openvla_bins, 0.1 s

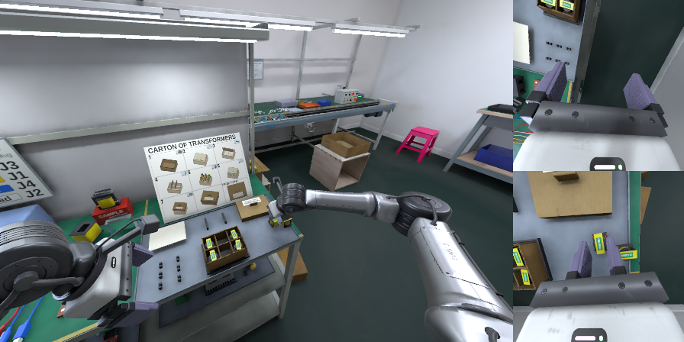R 77 166 690, -23 47 85, 89 -25 38, 27. L -217 212 325, 33 62 71, 49 53 -69, 94. Base. Camera 610, 0 -83 -55

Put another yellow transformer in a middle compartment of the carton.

126 131 133 129 127 128 72 128 128 128 128 128 128 255 128 128 128
